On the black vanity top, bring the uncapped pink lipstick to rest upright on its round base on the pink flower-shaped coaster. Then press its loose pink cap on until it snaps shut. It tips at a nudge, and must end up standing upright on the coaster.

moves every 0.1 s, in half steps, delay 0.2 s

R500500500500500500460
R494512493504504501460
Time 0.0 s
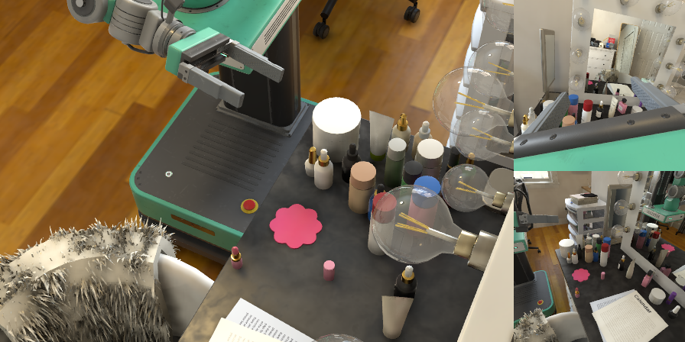C554 R487730462581507442449462423110e437669557

R486532485513510503460
R478552476520516506500
R470566468526520509460
R468576464531522510460
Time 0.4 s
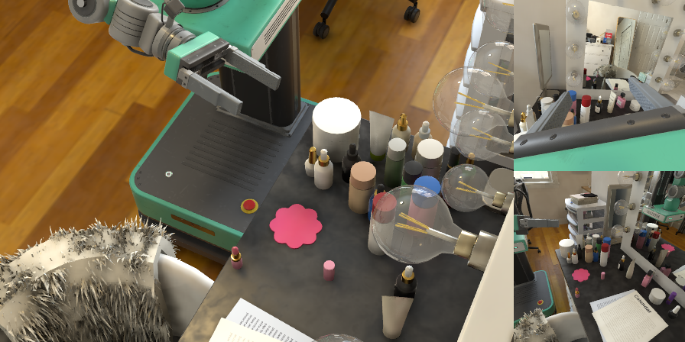C554 R484737459577513438445467424093e438669557

R466578465533524509462
R466578466531524510500
R466576466531524510500
R466576465531524510500
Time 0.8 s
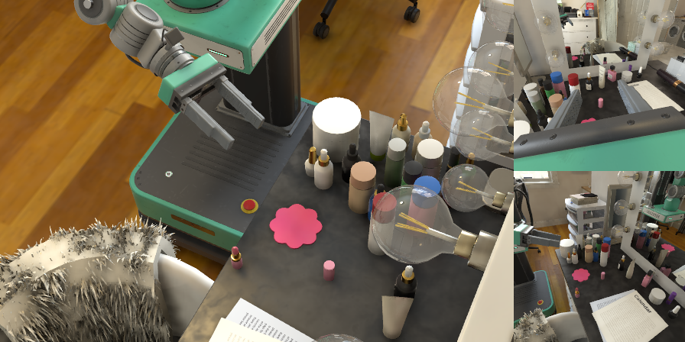C554 R478751453567530432435479427062e438669556

R466576466531524510500
R466576468531524512500
R468576468531524512500
R473576469531524510500
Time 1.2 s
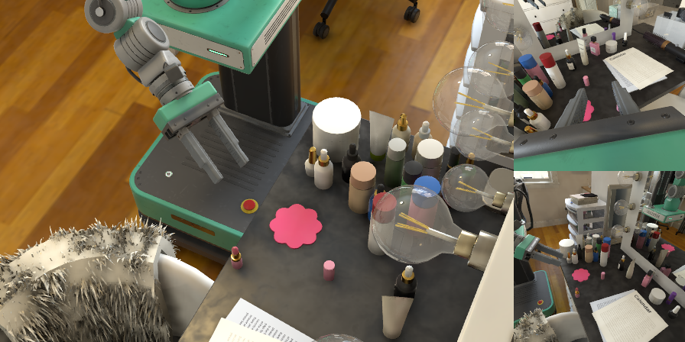C554 R470769444551552431423491436046e440669552

R479576470531524510500
R488568474526520509500
R497558478520516506500
R502546483513510505500
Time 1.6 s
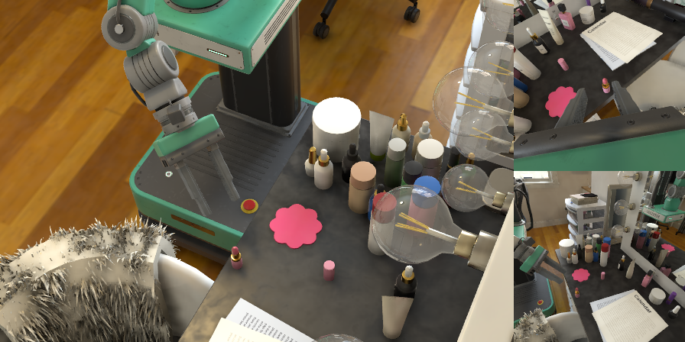C554 R466783439538567437415498447046e442671546

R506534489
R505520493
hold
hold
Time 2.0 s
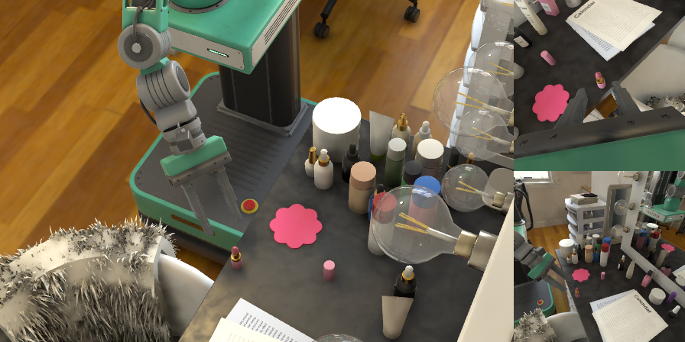C554 R466793435533573440412500452046e444676538

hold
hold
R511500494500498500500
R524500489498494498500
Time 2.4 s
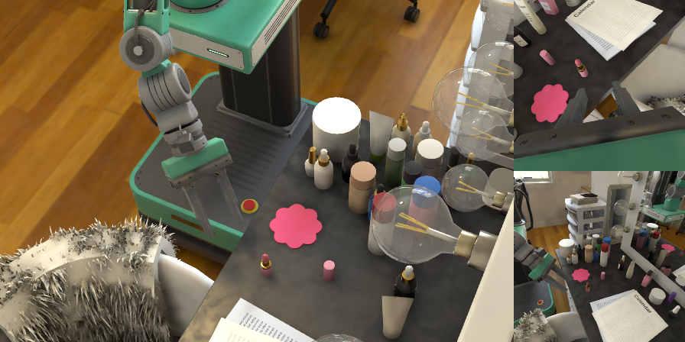C554 R466793435533573440412500452046e444676538

R534500486498492498500
R536500488500490500500
R532498489500490500500
R523498493
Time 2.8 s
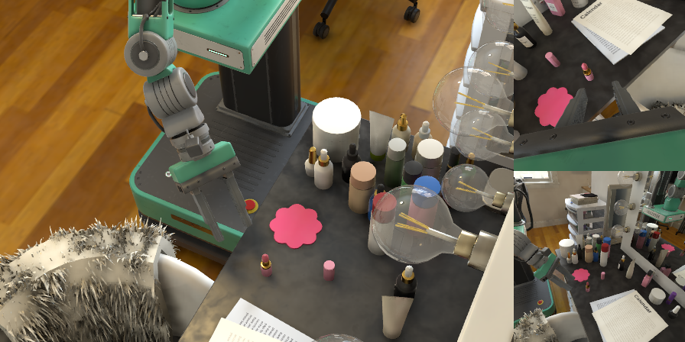C554 R472793433536572441414500448046e445677537

R511498495498496498500
hold
R500500500500500500500
hold
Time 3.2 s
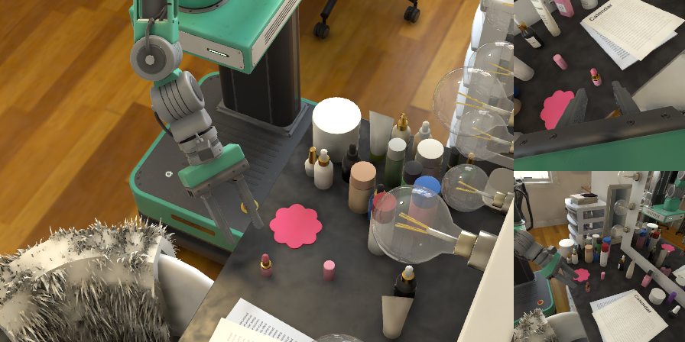C554 R476793431538572442417500444046e446678535

hold
R508510490
R518522482
R527534472
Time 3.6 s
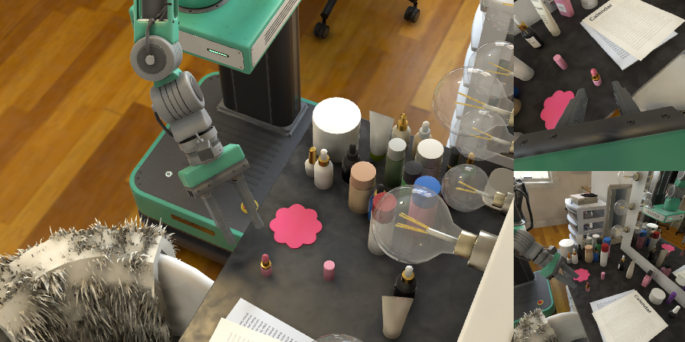C554 R476793431538572442417500445046e446678535

R532538466
R531540465
R524538468
R519532475
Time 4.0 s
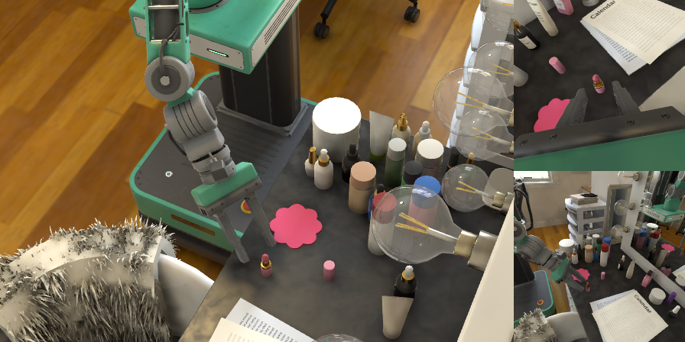C554 R483801424538572442417500445046e449686526

R514526479
R511520483
R506514490
R503506495
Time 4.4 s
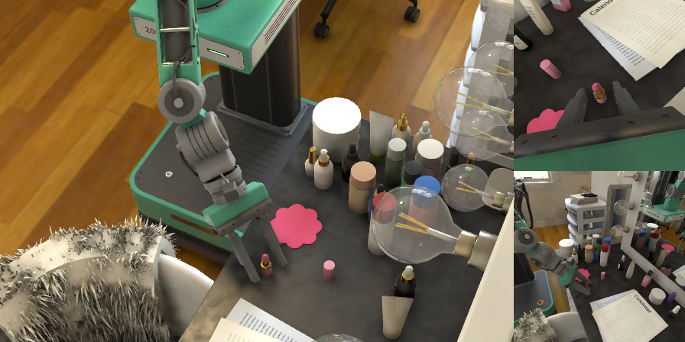C554 R486807419538572442417500445046e451690522

hold
R502504498500500500471
hold
hold
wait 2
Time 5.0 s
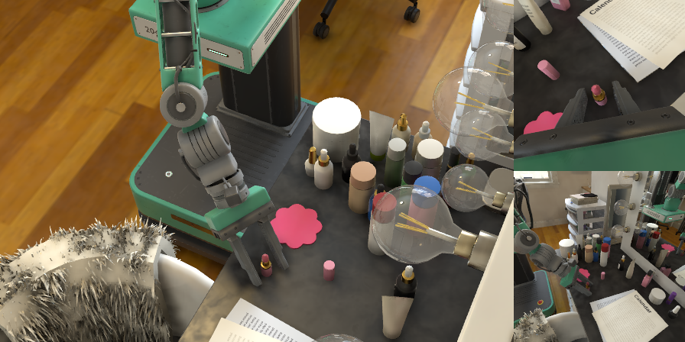C554 R486808419538572442417500445046e451692521

hold
hold
hold
hold
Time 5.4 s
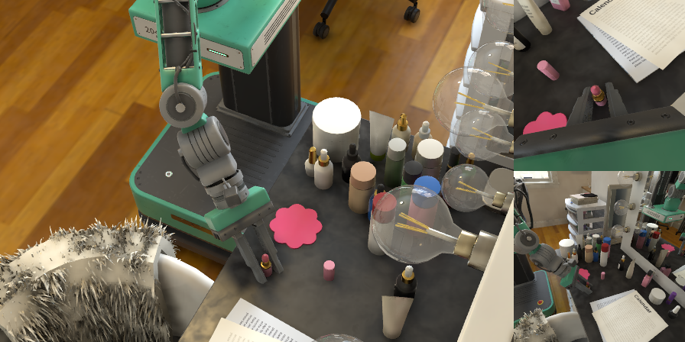C554 R486808419538572442417500445020e451692521

hold
R500488500500498500500
R502472502
R511454512498496500500
R521452530500494500500
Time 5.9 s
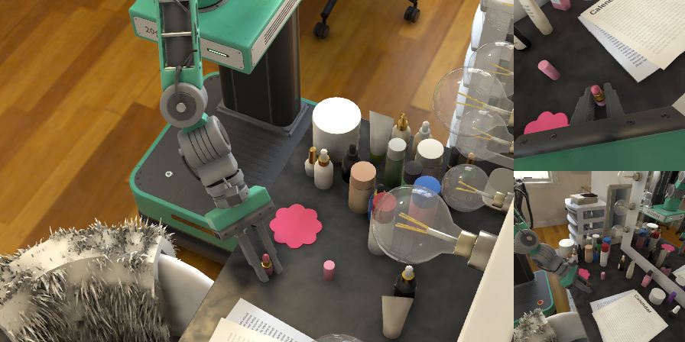C554 R487806419539572443417500444019e451690522

R534464552500494500500
R545484566500494500500
R550496569500494500500
R542502562500494500500
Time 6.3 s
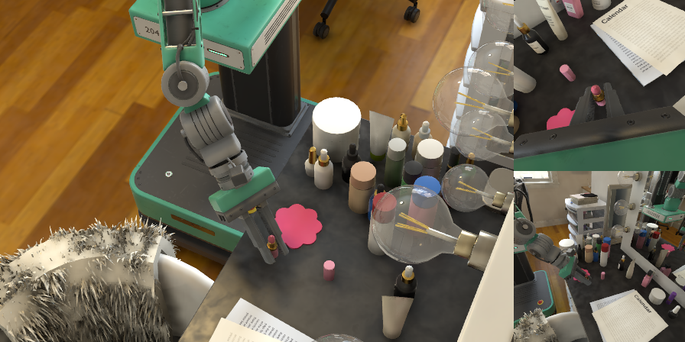C554 R491798425541572443419500441019e452684528

R536506552502494500500
R527510541502494500500
R518514527500494498500
R509516514500496498500
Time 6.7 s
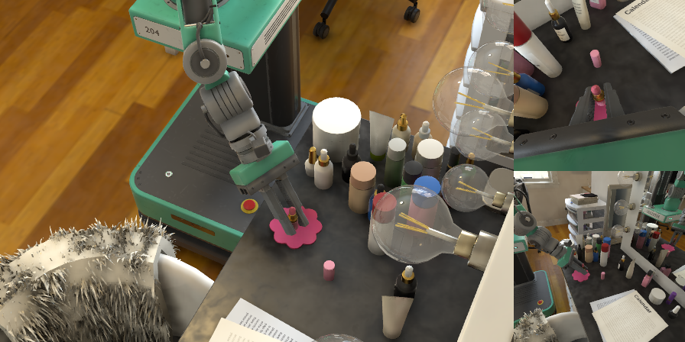C554 R500798438543572445421499438019e456680534

R503514505
hold
hold
hold
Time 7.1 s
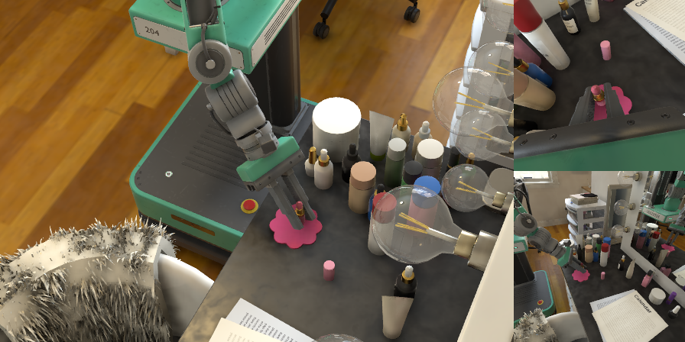C554 R503801442545572446423500436019e457680534

R500502500
R500506500
R500510500
R500512500
R500512500
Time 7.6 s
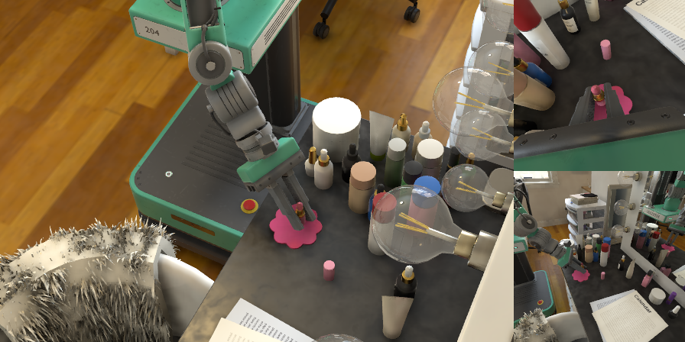C554 R503802442545572446423500436019e457681533

R500512500
R500512500
R500510500
R500510500
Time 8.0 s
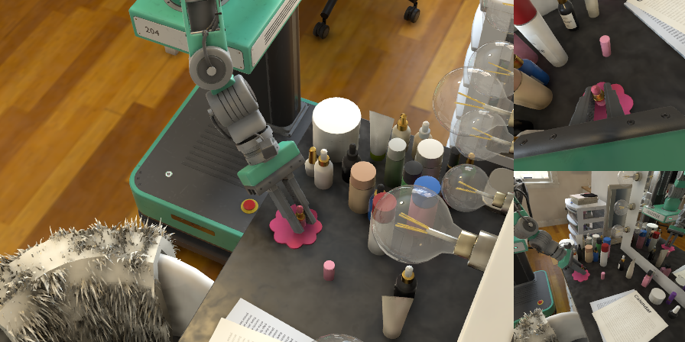C554 R503805442545572446423500436019e457682532

R500508500
R500506500
R500508500
R500500500
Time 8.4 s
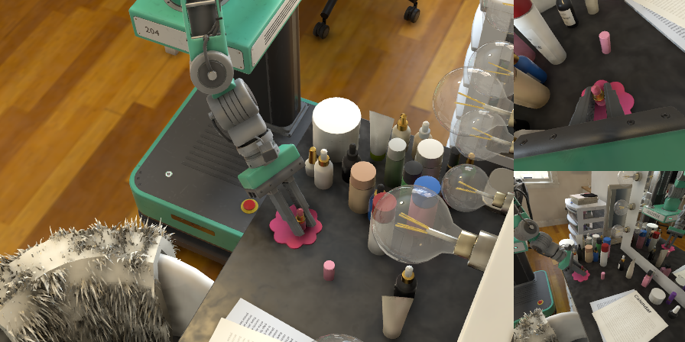C554 R503807442545572446423500436019e457684531

hold
hold
hold
hold
hold
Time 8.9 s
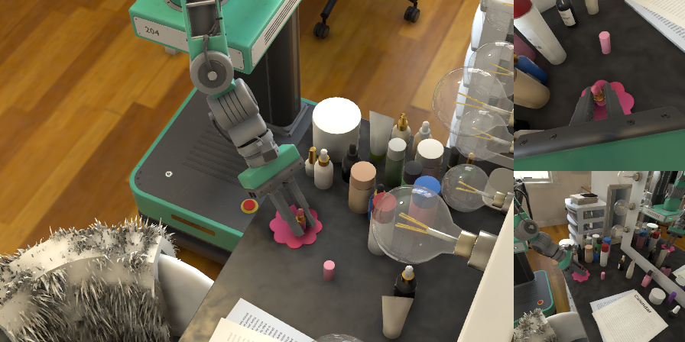C554 R503807442545572446423500436019e457684531

R500500500500500500527
hold
hold
hold
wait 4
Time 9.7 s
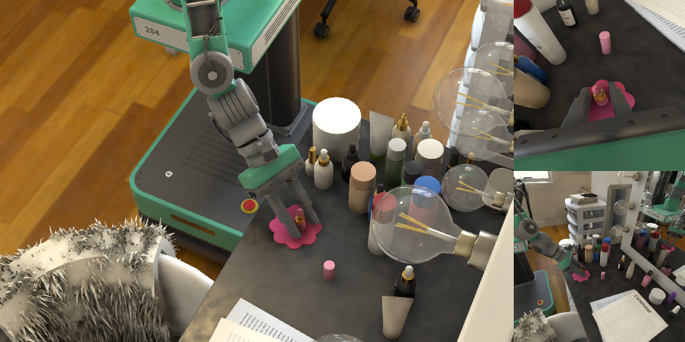C554 R503807442545572446423500436038e457684531

hold
hold
R498482500
R498462500502500502500
R500442498
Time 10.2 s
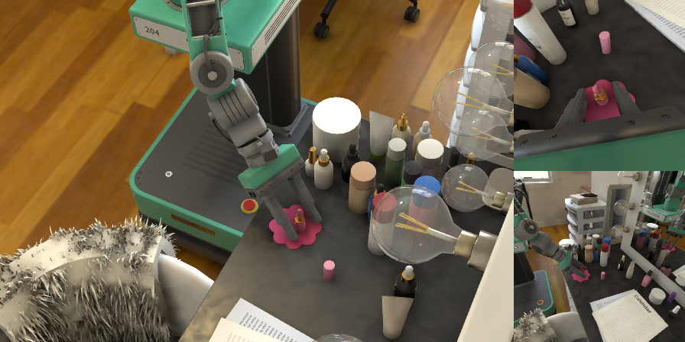C554 R503806442545572447423500436046e457684531

R503436493502502502500
R510444469503504503500
R518460443
R521486430502502502500
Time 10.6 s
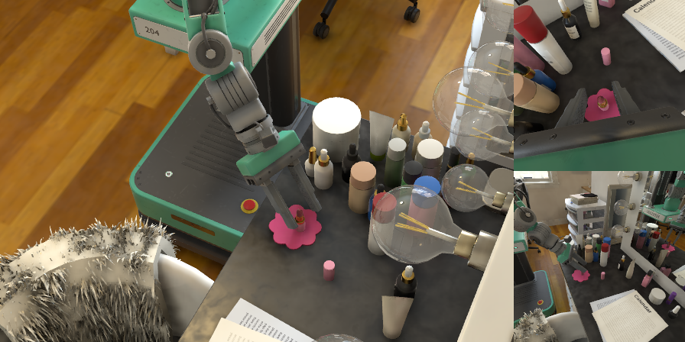C554 R503794441543573447422500437046e457678536

R522504432502502502500
R521516444502502502500
R517524457502502502500
R512524471
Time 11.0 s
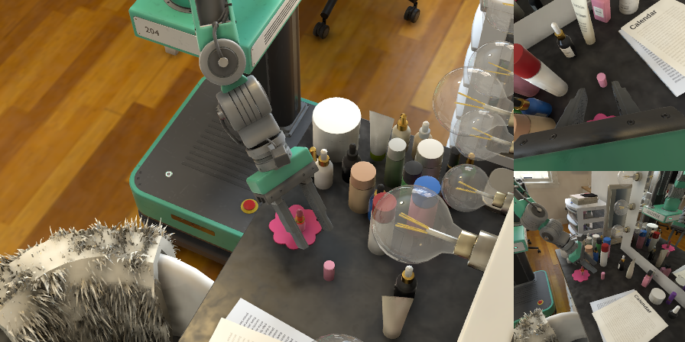C554 R507792427541575448422500438046e459681531

R509522484500502502500
R505512493
hold
R498500500
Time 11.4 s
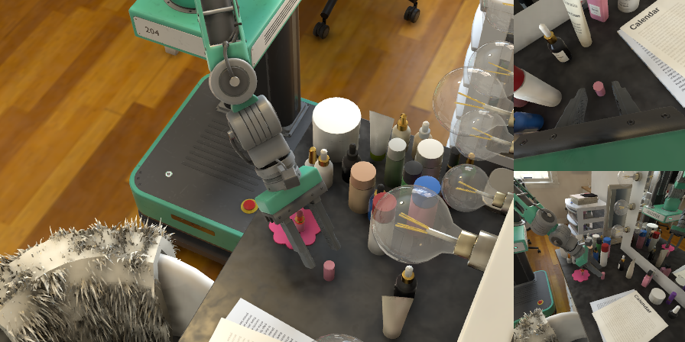C554 R510797421540576448421500439046e462687525

hold
R502504500
R507514492
R513526483502498502500
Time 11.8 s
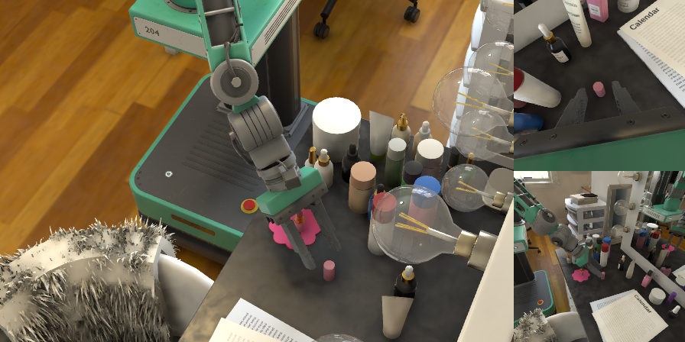C554 R510797421540576448421500439046e462687525

R514532481505498503500
R515530482505498503500
R512522489503498503500
R508516492502498502500
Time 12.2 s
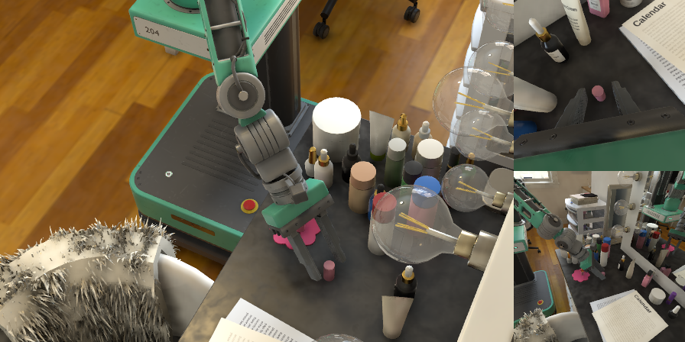C554 R512803418539578450421500438046e464692521

hold
R500502498
hold
R500500500500500500468
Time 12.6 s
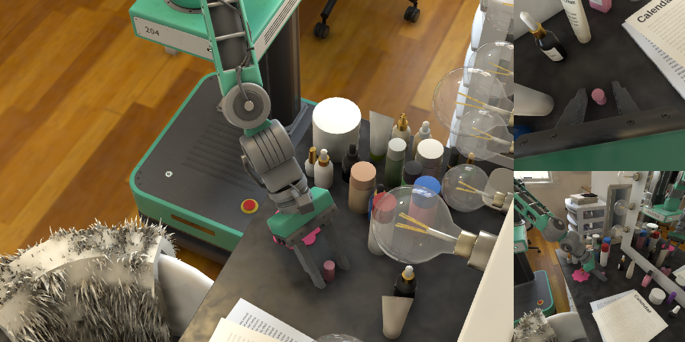C554 R514805416539579452422500437046e465696519

hold
hold
hold
hold
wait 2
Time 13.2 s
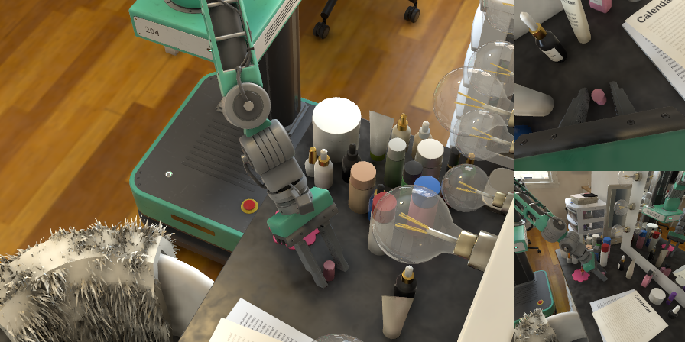C554 R514806416539579452422500437034e465696519

hold
hold
hold
R497482505
R496464509
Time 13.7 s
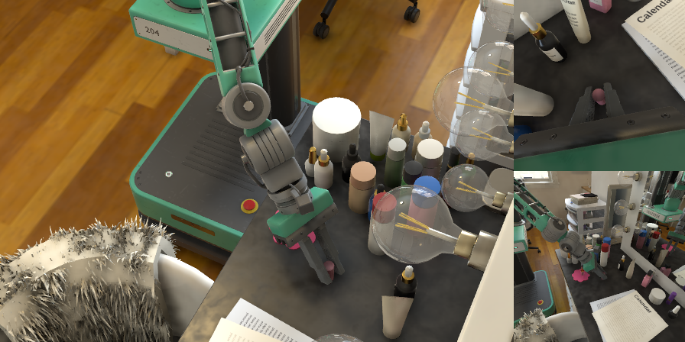C554 R514805416539579452422500437019e465696519

R495448513
R492438518
R489426523
R485422532500498502500
